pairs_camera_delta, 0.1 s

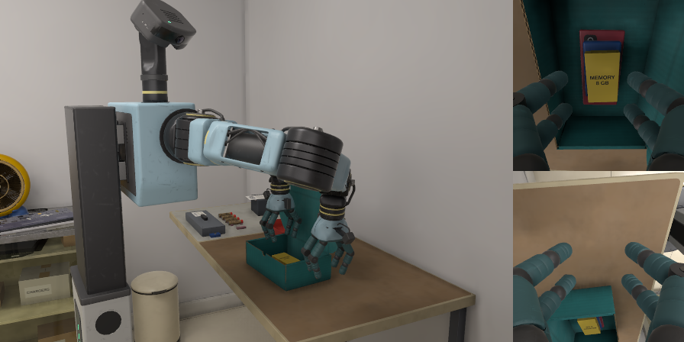R 171 235 1030, -4 96 27, -93 6 -35, 49, tips 19 -33 131, 19 33 131, -19 33 131, -19 -32 131. L 77 199 1325, 3 99 16, 87 -10 48, 55, tips 19 35 131, 19 -37 131, -19 -36 131, -19 35 131. Base. Camera 541, -1 -98 -17

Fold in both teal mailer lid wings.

R: position x=-8 y=-9 z=+77 rotation rx=+3.8 ry=-4.2 rz=+0.6 grip=+1 thumb thumb_x=+0 thumb_y=+0 thumb_z=+0 index index_x=+0 index_y=+0 index_z=+0 middle middle_x=+0 middle_y=+0 middle_z=+0 ring ring_x=+0 ring_y=+0 ring_z=+0 | L: position x=-38 y=-56 z=+38 rotation rx=-8.5 ry=-1.3 rz=-9.5 thumb thumb_x=+0 thumb_y=+1 thumb_z=+0 index index_x=+0 index_y=+1 index_z=+0 middle middle_x=+0 middle_y=+0 middle_z=+0 ring ring_x=+0 ring_y=+0 ring_z=+0 | base forward=+0 left=+0 turn_left=+0.0
